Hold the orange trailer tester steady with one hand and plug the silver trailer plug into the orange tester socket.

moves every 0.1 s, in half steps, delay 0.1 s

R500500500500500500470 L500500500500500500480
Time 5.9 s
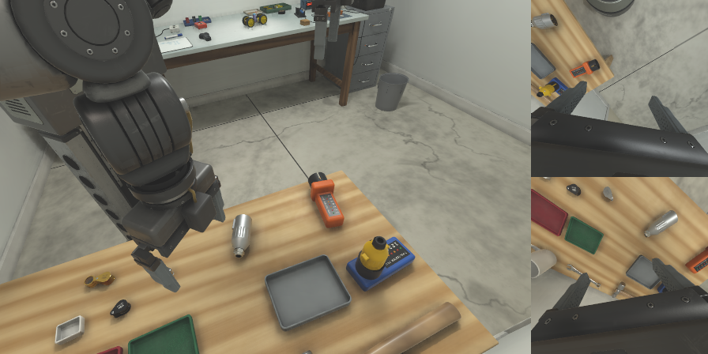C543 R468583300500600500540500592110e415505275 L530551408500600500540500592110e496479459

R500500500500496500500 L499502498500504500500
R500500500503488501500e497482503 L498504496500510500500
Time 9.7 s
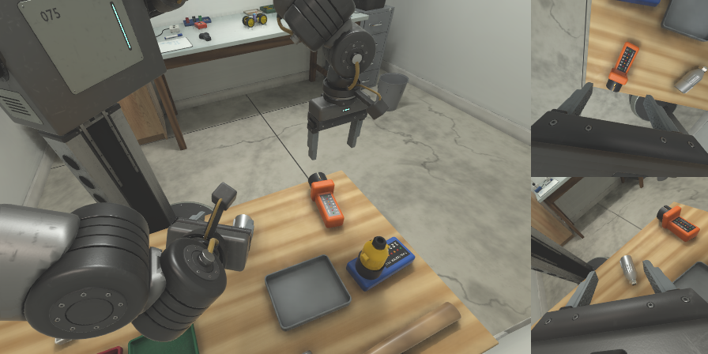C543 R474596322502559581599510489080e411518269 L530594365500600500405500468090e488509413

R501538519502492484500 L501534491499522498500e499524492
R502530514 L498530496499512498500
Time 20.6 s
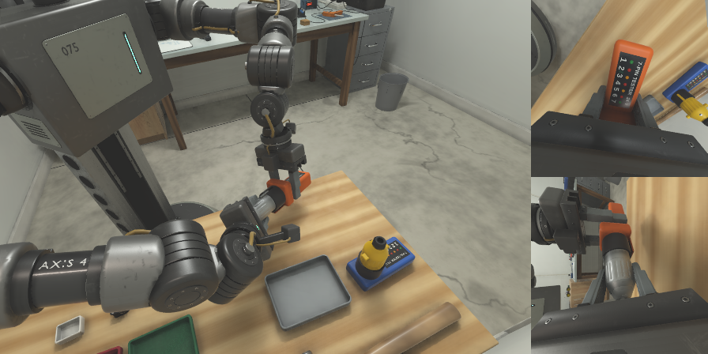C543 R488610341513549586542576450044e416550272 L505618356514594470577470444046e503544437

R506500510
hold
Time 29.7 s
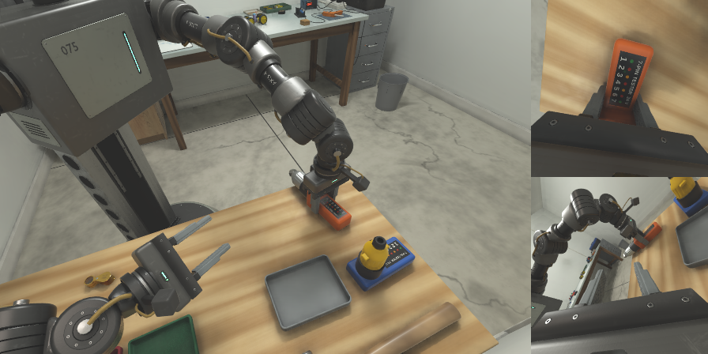C543 R471597318562516577551566445050e367559257 L528635360500600500416500446046e484547405

L499502498502502499528
L501502497
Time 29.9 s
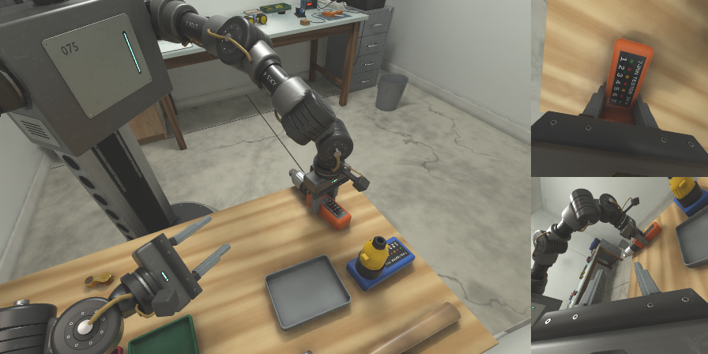C543 R471597317562516577551566445050e367559257 L528635360500600500416500446046e484547405

L503502497
hold
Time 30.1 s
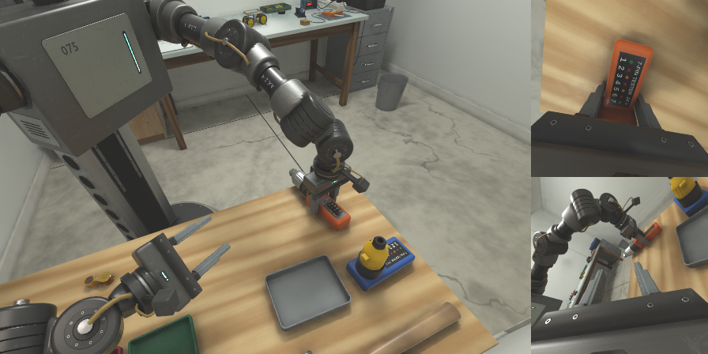C543 R471597318562516577551566445050e367559257 L528636360500600501415501447059e483548404

L502492499
L502478499
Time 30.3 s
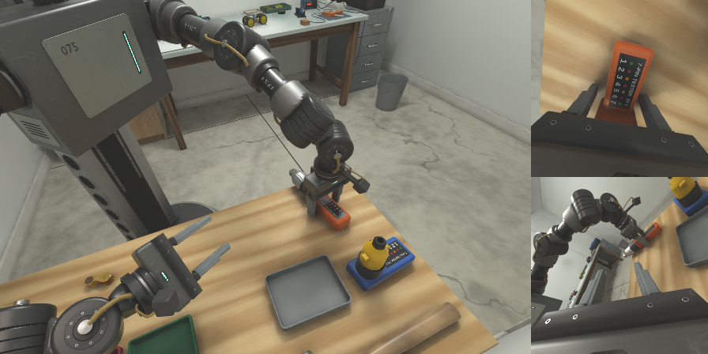C543 R471597318562516577551566445050e367559257 L528636360500600501415501447074e482548404

L500458500
L498444501
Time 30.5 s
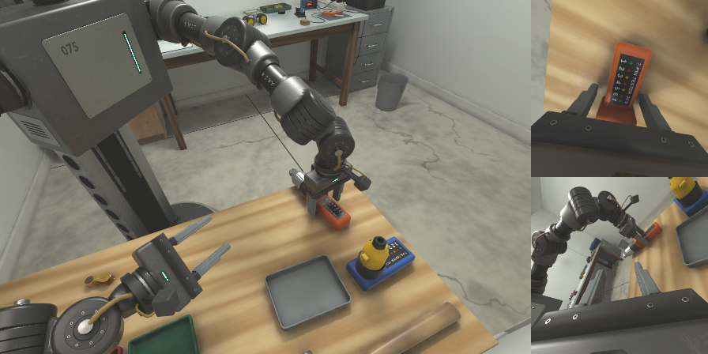C543 R471597318562516577551566445050e367559257 L529633359501600501415501447074e483546404

L500424500
L501416502
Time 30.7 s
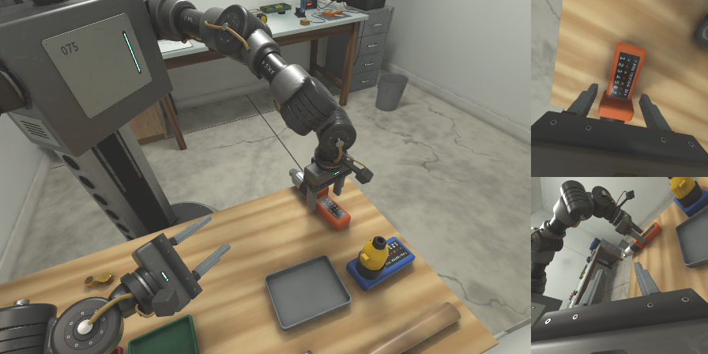C543 R471597317562516577551566445050e367559257 L529626359501600501415501447074e484541405

L501420502
L498432501
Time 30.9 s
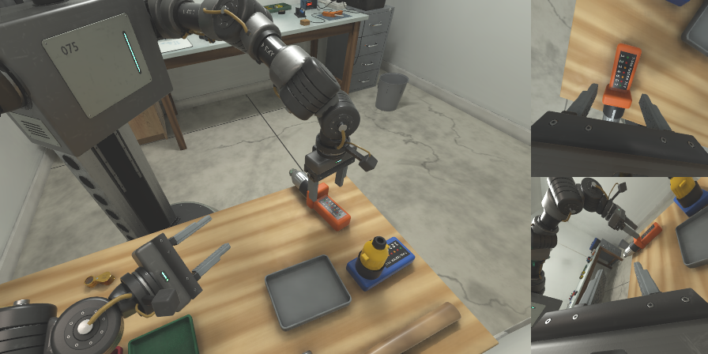C543 R471597318562516577551566445050e367559257 L529617360501600501415501447074e484535406

L498454501
L500470500
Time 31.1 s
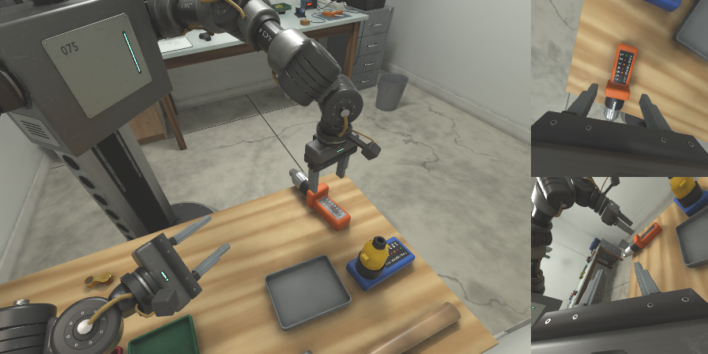C543 R471597318562516577551566445050e367559257 L528611359501600501415501447074e484529406

L500486500
hold
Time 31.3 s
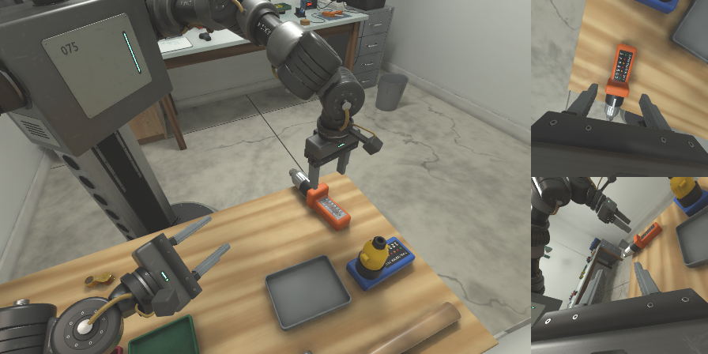C543 R471597318562516577551566445050e367559257 L529608359501600501415501447074e484527406

hold
hold
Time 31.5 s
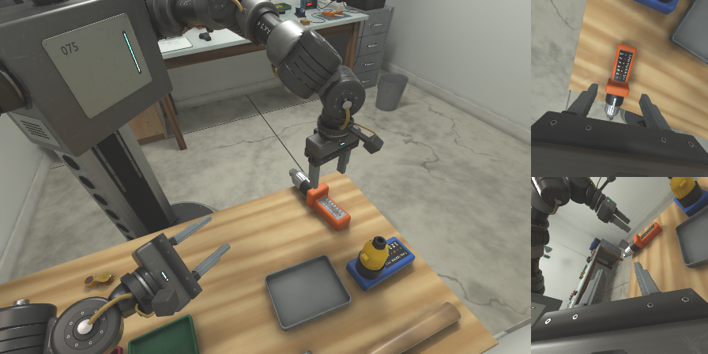C543 R471597318562516577551566445050e367559257 L529608359501600501415501447074e484527406

hold
hold
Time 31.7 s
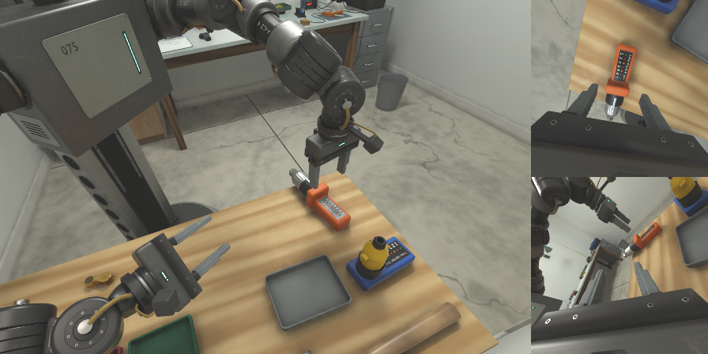C543 R471597318562516577551566445050e367559257 L529608359501600501415501447074e484527406

hold
hold
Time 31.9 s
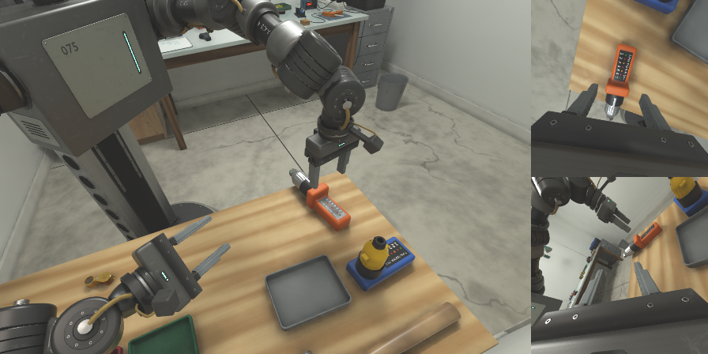C543 R471597318562516577551566445050e367559257 L529608359501600501415501447074e484527406

hold
hold
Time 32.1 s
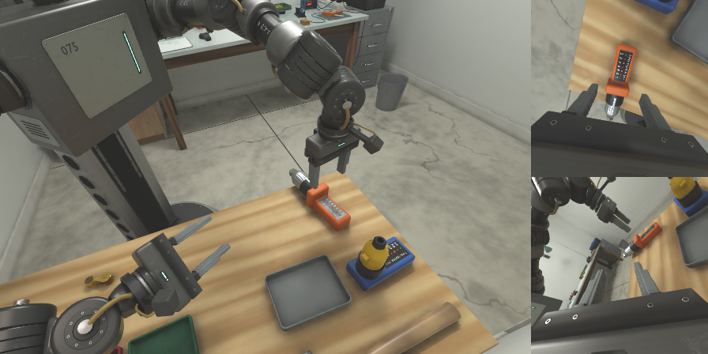C543 R471597318562516577551566445050e367559257 L528608359501600501415501447074e484527406

done
